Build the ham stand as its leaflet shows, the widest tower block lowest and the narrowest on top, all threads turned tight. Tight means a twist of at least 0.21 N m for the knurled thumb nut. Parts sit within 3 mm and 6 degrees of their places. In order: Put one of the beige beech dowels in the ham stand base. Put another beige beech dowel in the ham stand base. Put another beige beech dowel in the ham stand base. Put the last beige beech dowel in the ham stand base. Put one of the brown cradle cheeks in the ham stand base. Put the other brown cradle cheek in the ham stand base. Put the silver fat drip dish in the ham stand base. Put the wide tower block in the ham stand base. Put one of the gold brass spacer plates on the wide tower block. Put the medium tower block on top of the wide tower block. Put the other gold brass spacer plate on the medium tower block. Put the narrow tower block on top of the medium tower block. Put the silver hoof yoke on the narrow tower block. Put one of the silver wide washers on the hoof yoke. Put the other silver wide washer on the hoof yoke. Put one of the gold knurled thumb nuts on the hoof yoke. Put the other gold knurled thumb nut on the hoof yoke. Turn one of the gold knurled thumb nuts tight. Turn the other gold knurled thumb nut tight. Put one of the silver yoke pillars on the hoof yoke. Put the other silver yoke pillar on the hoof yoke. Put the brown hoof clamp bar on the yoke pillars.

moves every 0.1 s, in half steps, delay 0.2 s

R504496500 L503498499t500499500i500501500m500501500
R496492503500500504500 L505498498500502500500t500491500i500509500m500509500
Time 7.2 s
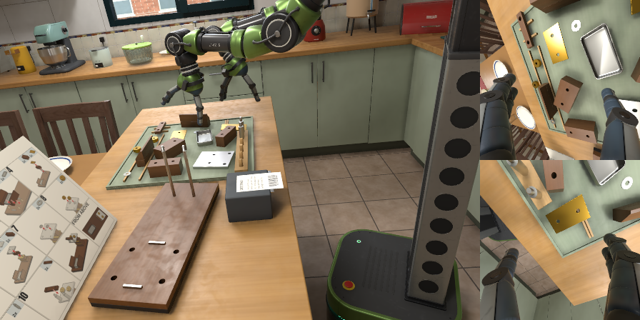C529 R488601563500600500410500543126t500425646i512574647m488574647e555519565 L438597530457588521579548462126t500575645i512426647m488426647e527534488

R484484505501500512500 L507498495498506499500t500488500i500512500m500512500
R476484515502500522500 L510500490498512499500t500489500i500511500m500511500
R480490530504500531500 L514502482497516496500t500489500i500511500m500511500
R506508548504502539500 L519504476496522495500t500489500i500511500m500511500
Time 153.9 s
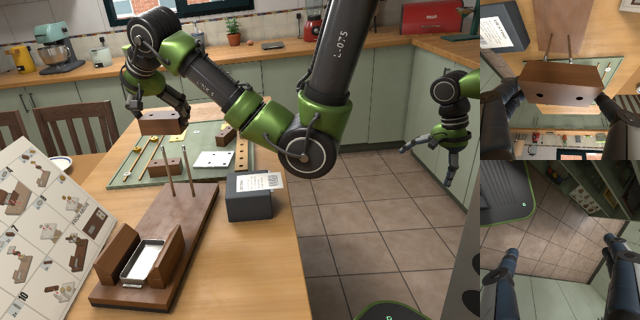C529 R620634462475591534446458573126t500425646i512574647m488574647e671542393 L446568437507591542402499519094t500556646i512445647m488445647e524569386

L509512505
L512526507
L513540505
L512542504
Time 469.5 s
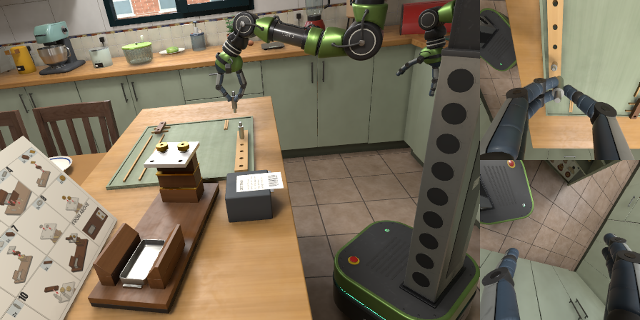C529 R661609576475591534446458573126t500425646i512574647m488574647e713518507 L483587526499600500400499507007t500513645i512489647m488487647e580547495

L458430340498458499500
L458440335498458499500
L458446333498456499500
L459456331498456499500
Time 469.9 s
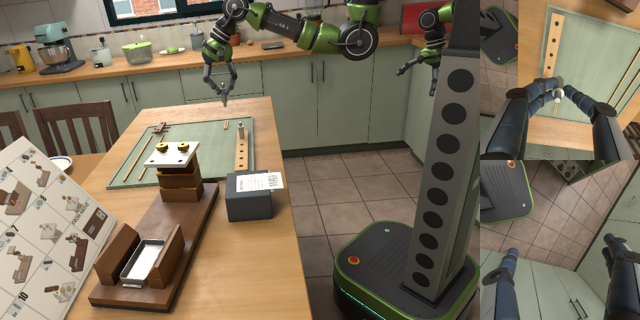C529 R661609576475591534446458573126t500425646i512574647m488574647e713518507 L476574504500600501401500487007t500513645i512489647m488487647e575547494

L457460330497456501500
L458466328497456501500
L456472327497456501500
L456478327500456500500
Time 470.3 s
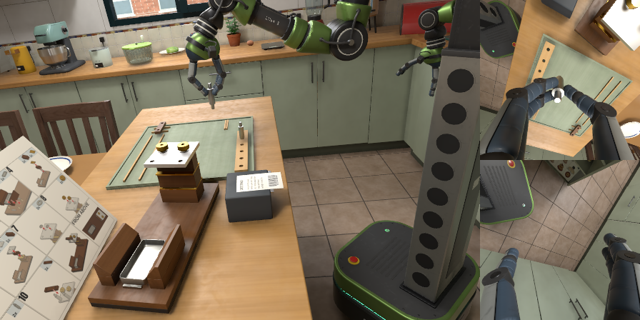C529 R661609576475591534446458573126t500425646i512574647m488574647e713518507 L469567478500600501406500465007t500513645i512489647m488487647e565545491

L456484327500456500500
L458492328499454502500
L459502331497456501500
L464520350497460501500
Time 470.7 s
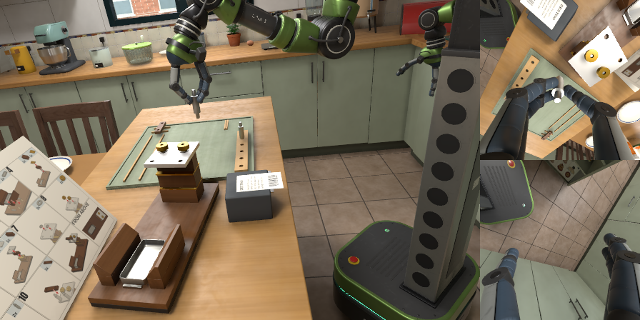C529 R661609576475591534446458573126t500425646i512574647m488574647e713518507 L463563456500600501415500447007t500513645i512489647m488487647e553541483

L471538376497468501500
L481552417497478501500
L489554453
L496540482
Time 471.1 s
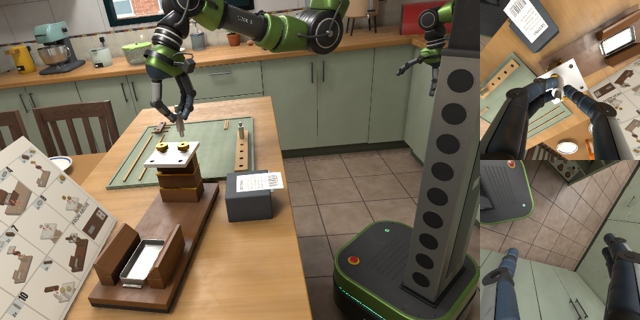C529 R661609576475591534446458573126t500425646i512574647m488574647e713518507 L456565431500600501429501429007t500513645i512489647m488487647e543535474

L500524496
hold
hold
hold
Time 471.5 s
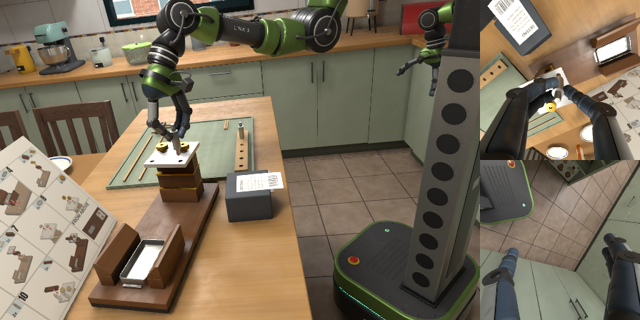C529 R661609576475591534446458573126t500425646i512574647m488574647e713518507 L454572423500600500435500424007t500513645i512489647m488487647e542534472

hold
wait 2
L503496504
hold
Lm500509496
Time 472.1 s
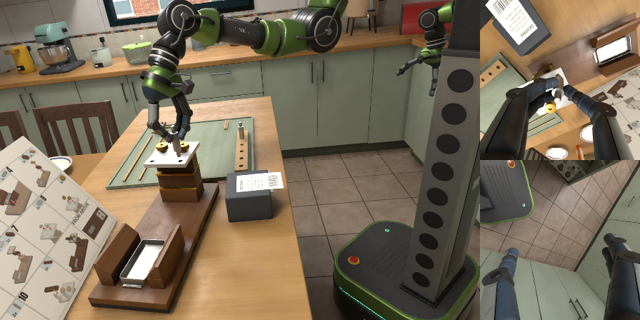C529 R661609576475591534446458573126t500425646i512574647m488574647e713518507 L454573423500600500435500424007t500513645i512489647m488487647e542534472

hold
hold
L501502503504500500500
L501508503507500499500
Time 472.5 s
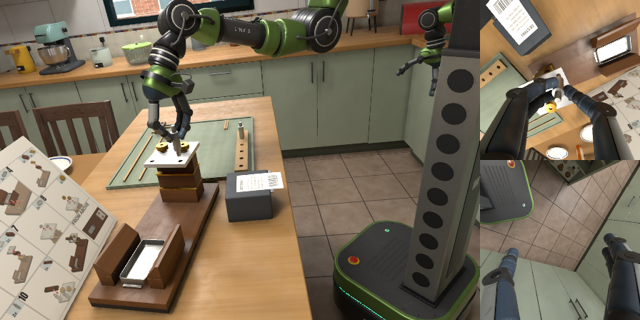C529 R661609576475591534446458573126t500425646i512574647m488574647e713518507 L454573423500600500435500424007t500513645i512489647m488487647e542534472

L501514503
L501518503
L501522503
L502524501
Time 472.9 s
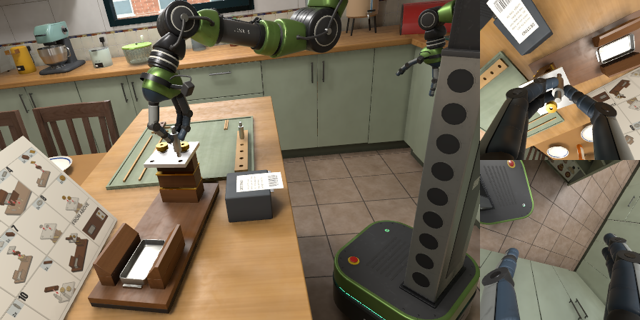C529 R661609576475591534446458573126t500425646i512574647m488574647e713518507 L454574423500600502435502424007t500513645i512489647m488487646e542534472

L502526501
L502526501
L502520501
hold
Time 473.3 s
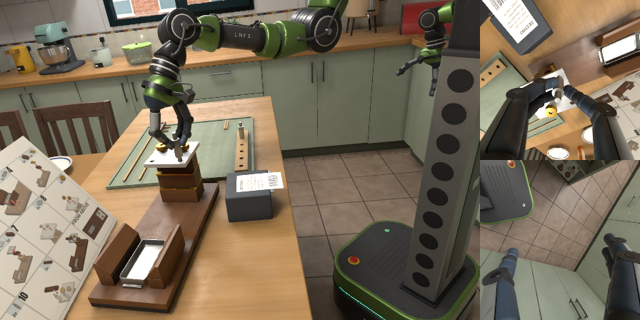C529 R661609576475591534446458573126t500425646i512574647m488574647e713518507 L454577423500600503435502424007t500513645i512489647m488487646e542534472

hold
hold
Lt500494498i500505498m500506497
Lt500498499i500502499m500502499
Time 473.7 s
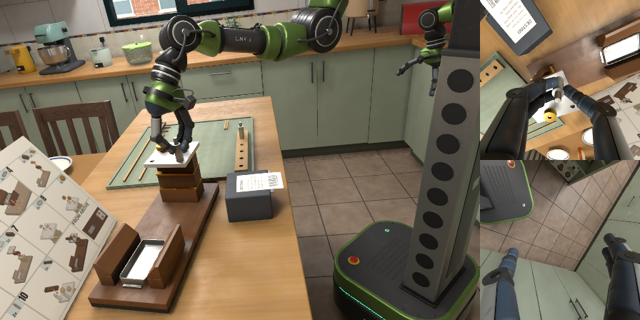C529 R661609576475591534446458573126t500425646i512574647m488574647e713518507 L454581423500600503435502424007t500513645i512489647m488487646e543534472

L502498501t500501500i500499500m500499500
L502494501t500502500i500498500m500498500
L502476501t500503500i500497500m500497500
L501456503t500504500i500496500m500496500
L503430506t500508500i500490500m500492500
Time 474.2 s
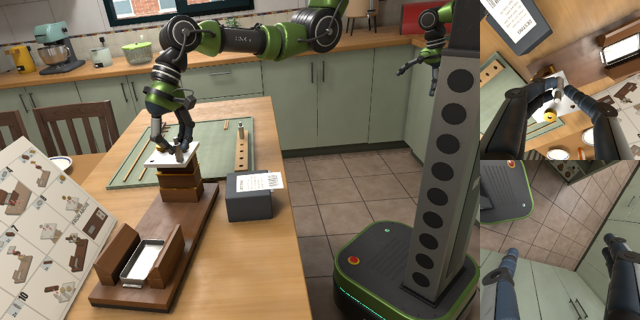C529 R661609576475591534446458573126t500425646i512574647m488574647e713518507 L454581423500600503435502424011t500515645i512488647m488486647e543534472

L507418517500502500500i500492500m500494500
L517426550500510500500
L527446585500518500500
L539470623498526499500
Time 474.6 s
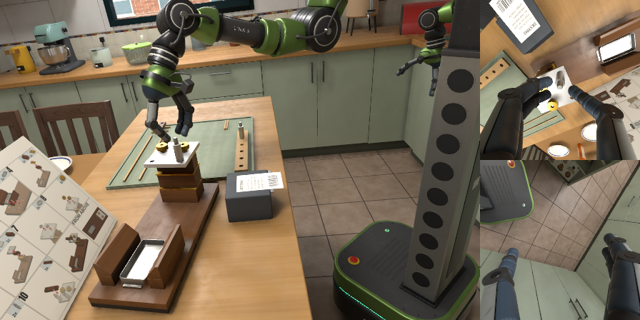C529 R661609576475591534446458573126t500425646i512574647m488574647e713518507 L454571424500600503435502424026t500522645i512479647m488479647e542534472

L546486649498532499500
L551498665498536499500
L552508670500536500500
L554516671500538500500
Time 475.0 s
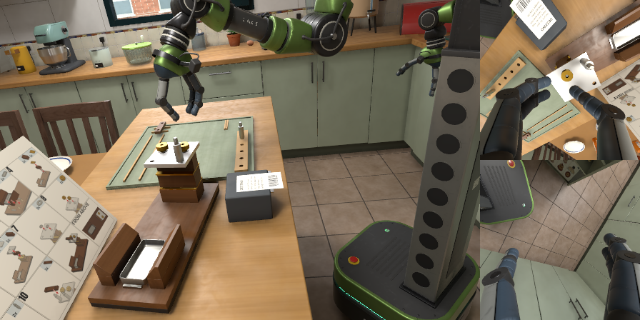C529 R661609576475591534446458573126t500425646i512574647m488574647e713518507 L459566442500600502425501434028t500523645i512478647m488478647e548538478

L554522671501536498500
L555526670500538500500
L555530670500536500500
L553538669500536500500
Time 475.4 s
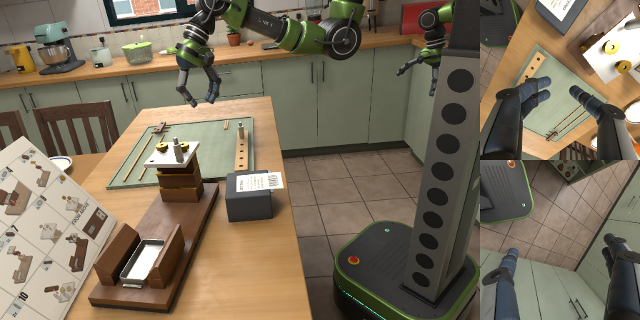C529 R661609576475591534446458573126t500425646i512574647m488574647e714518507 L467568467500600501414501449028t500523645i512478647m488478647e560544488

L553544669502536501500
L551554665502536501500
L551564660502536501500
L548578652500534500500
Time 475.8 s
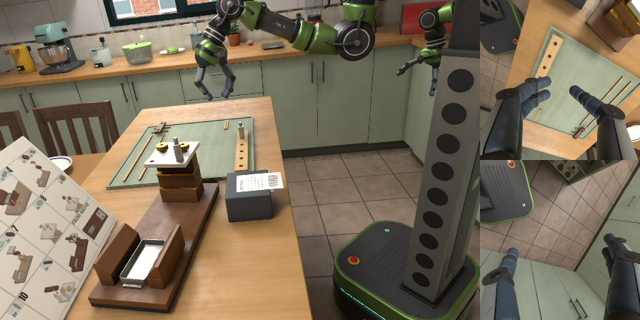C529 R661609576475591534446458573126t500425646i512574647m488574647e714518507 L475574493500600500406500467028t500523645i512478647m488478647e572546493

L546590644500532500500
L539606623502526501500
L532614598502522501500
L522606566
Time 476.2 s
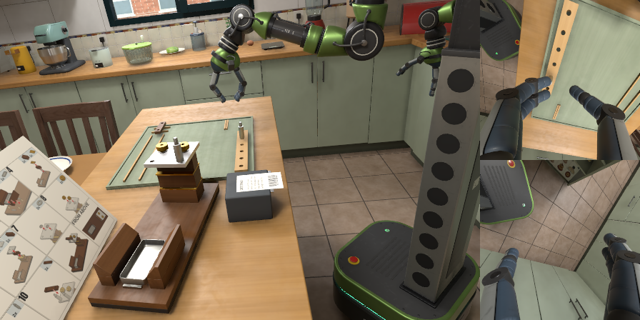C529 R661609576475591534446458573126t500425646i512574647m488574647e714518507 L483586516500600499401500484028t500523645i512478647m488478647e580547494

L513586539
L507556517502504501500
L503530506
hold
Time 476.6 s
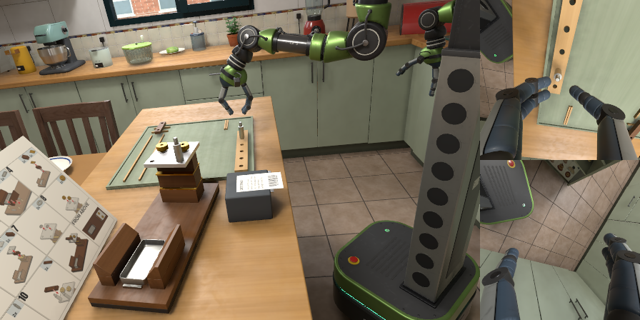C529 R661609576475591534446458573126t500425646i512574647m488574647e713518507 L486601526500600500400500491028t500523645i512478647m488478647e583547494

hold
hold
hold
hold
hold
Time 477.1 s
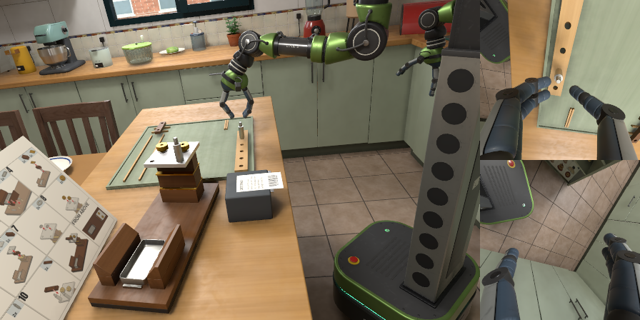C529 R661609576475591534446458573126t500425646i512574647m488574647e713518507 L486604527499600500400500492028t500523645i512478647m488478647e583547494

hold
L499500497
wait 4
L502514501501500498500
L502530501
L504546502
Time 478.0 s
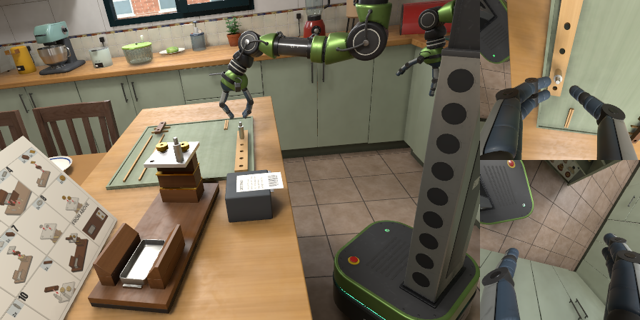C529 R661609576475591534446458573126t500425646i512574647m488574647e713518507 L486604526499600500400499492028t500523645i512478647m488478647e583547494

L502554501
L502556501
L502552501
L503536499
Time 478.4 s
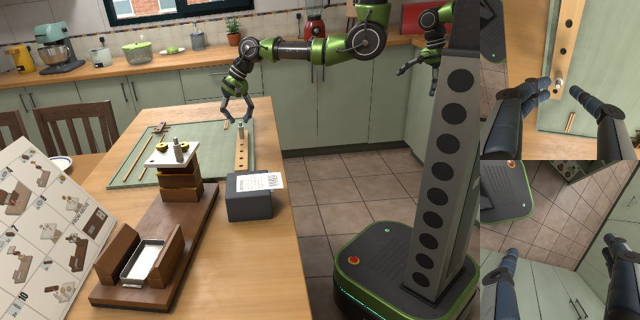C529 R661609576475591534446458573126t500425646i512574647m488574647e713518507 L486608527500600500400500492028t500523645i512478647m488478647e583547494

hold
hold
hold
hold
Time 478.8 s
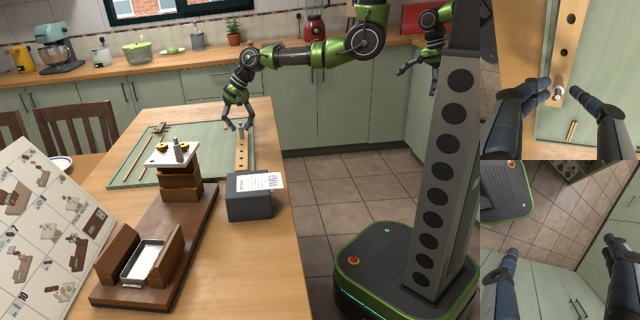C529 R661609576475591534446458573126t500425646i512574647m488574647e713518507 L486616527501600500400501492028t500523645i512478647m488478647e582547494

L500500500t500496500i500504500m500504500
Lt500495500i500505500m500505500
Li500505500m500505500
Lt500495500i500505500m500505500
Lt500495500i500505500m500505500
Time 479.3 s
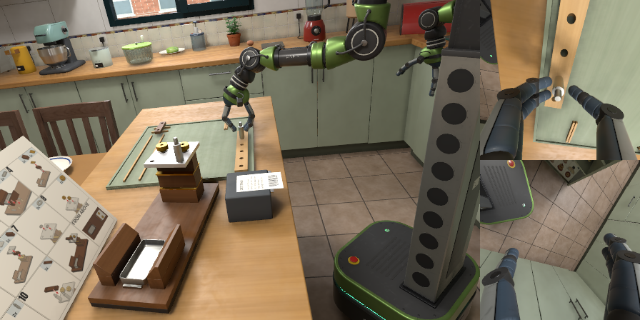C529 R661609576475591534446458573126t500425646i512574647m488574647e713518507 L486616527500600500400500492025t500522645i512480647m488479647e582547494

Lt500495500i500505500m500505500
Lt500495500i500505500m500505500
Lt500499500i500503500m500505500
Lt500498499i500502499m500501499
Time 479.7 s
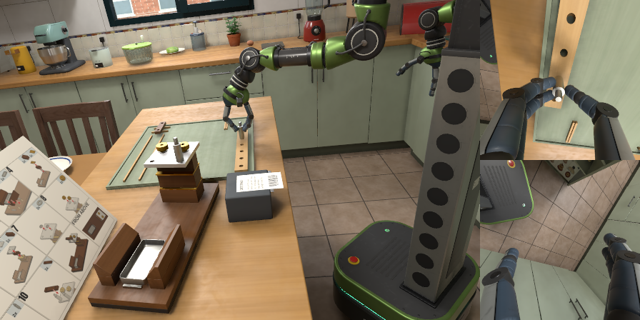C529 R661609576475591534446458573126t500425646i512574647m488574647e713518507 L486616527500600500400500492012t500515645i512486647m488486647e582547494

Lt500495498i500504498m500503498
Lt500491496i500506497m500505497
Lt500491496i500507497
Lm500506498
